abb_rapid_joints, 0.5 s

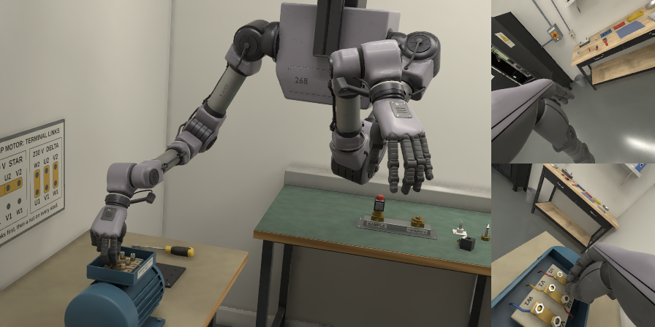R joints -11 30 95 39 -47 -15, 412 -418 213, -1 0 -100, 97 24 -1, 0, tips 15 40 124, 21 54 125, 5 56 126, -12 42 57, -27 39 52. L joints 42 -13 102 -36 -110 20, 565 263 599, 0 0 -100, -80 -61 0, 96, tips 15 12 123, 26 -105 124, 5 -106 125, -16 -106 122, -40 -102 103. Torso joints 719. Base. Camera 1638 436 883, -89 -37 -26, -40 91 7
T_ROB_R: MoveAbsJ [-11.4,30.0,94.9,39.2,-47.2,-15.5], vmax, fine, tool0;
T_ROB_R: g_MoveTo 0.2;
T_ROB_R: Set_thumb [15.3,40.0,123.7];
T_ROB_R: Set_index [21.1,54.4,124.7];
T_ROB_R: Set_middle [5.0,56.0,125.8];
T_ROB_R: Set_ring [-11.6,41.5,57.2];
T_ROB_R: Set_little [-27.4,38.7,51.9];
T_ROB_L: MoveAbsJ [41.7,-12.8,102.0,-36.3,-109.7,20.2], vmax, fine, tool0;
T_ROB_L: g_MoveTo 96.0;
T_ROB_L: Set_thumb [15.0,12.0,123.1];
T_ROB_L: Set_index [25.9,-105.4,124.4];
T_ROB_L: Set_middle [5.0,-106.2,125.3];
T_ROB_L: Set_ring [-16.1,-106.3,121.7];
T_ROB_L: Set_little [-39.7,-102.0,103.2];
Set_torso [719.0];
Set_base [0.0,0.0,0.0];

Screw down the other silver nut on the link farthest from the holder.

T_ROB_R: MoveAbsJ [-9.2,13.6,92.4,-13.5,-56.2,48.9], vmax, fine, tool0;
T_ROB_R: g_MoveTo 0.0;
T_ROB_R: Set_thumb [17.0,56.6,117.0];
T_ROB_R: Set_index [20.0,46.4,121.4];
T_ROB_R: Set_middle [5.0,44.1,119.7];
T_ROB_R: Set_ring [-11.6,42.3,56.1];
T_ROB_R: Set_little [-27.3,39.1,51.3];
T_ROB_L: MoveAbsJ [41.7,-12.8,102.0,-36.4,-109.7,20.2], vmax, fine, tool0;
Set_base [-0.1,0.0,0.0];
